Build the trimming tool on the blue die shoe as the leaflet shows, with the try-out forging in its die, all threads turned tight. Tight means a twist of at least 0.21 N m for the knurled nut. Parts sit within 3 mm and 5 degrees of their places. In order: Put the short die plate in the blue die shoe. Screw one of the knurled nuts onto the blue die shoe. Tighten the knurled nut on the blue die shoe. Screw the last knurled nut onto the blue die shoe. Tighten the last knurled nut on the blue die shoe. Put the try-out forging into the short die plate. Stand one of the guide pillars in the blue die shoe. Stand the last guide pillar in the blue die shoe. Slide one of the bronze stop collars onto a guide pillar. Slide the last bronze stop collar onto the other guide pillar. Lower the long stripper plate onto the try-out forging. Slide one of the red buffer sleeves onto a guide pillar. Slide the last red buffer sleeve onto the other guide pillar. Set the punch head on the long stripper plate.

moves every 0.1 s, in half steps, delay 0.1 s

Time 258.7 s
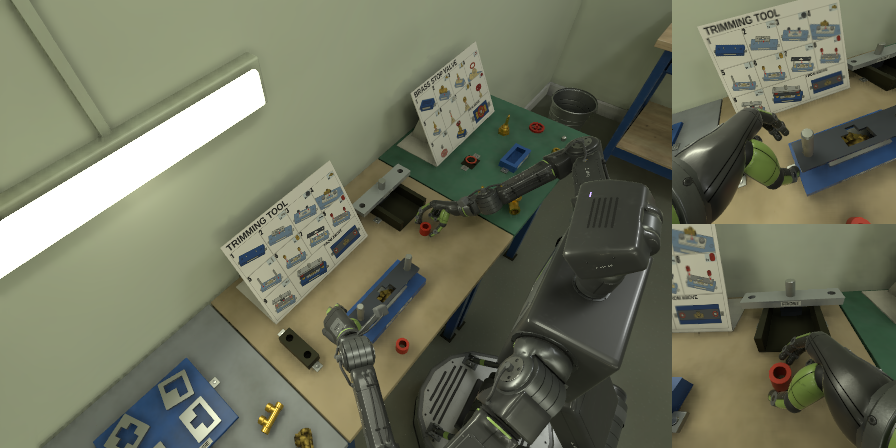C552 R558778458445576466447499585051t515514624i523580625m506579625r490540566l479539560e668718472 L496758365528590534574502433051t515486624i523420625m506420625r490460566l479461560e521729260

Rt500505500i500495500m500496500
hold
Rt500505500i500495500m500496500
Rt500504500i500495500m500496500
Rt500504500i500495500m500496500
Rt500504500i500495500m500496500
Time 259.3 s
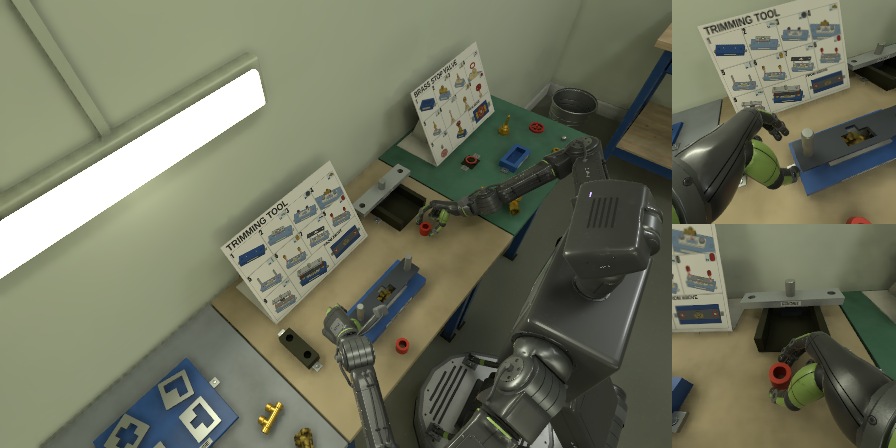C552 R558778458445576466447499585039t515520624i523573625m506574625r490540566l479539560e668718472 L496758365528590534574502433051t515486624i523420625m506420625r490460566l479461560e521729260

Rt500504500i500495500m500496500
Rt500504500i500495500m500496500
Rt500499500i501500500m500496500
Rt500501500i500499500m500501500
Rt500508498i500497499m500498499r500500499l500500499
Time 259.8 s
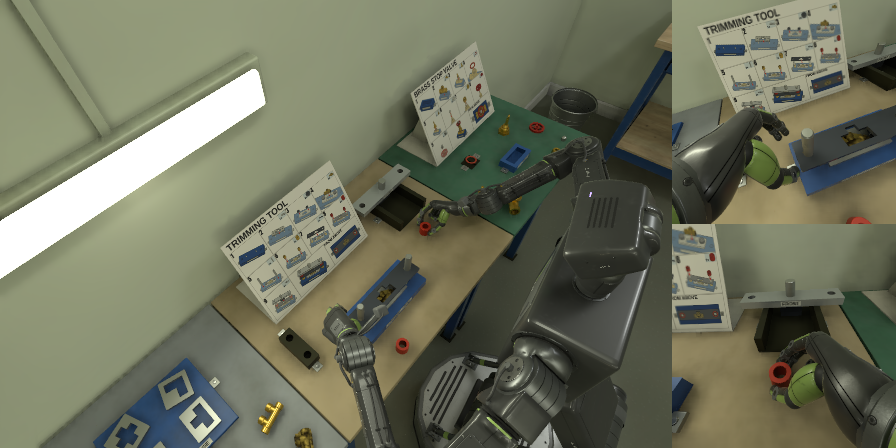C552 R558778458445576466447499585032t515521625i524569626m506569625r490540566l479539560e668718472 L496758365528590534574502433051t515486624i523420625m506420625r490460566l479461560e521729260

Rt501516496i499493498m500496498r500500497l500500497
R502496499t501518496i499491498m500492498l501500497
R502486499r500500497
R500472496500498500500i499491498m500492498r500500497l501501498
R493444483500490500500l501500498
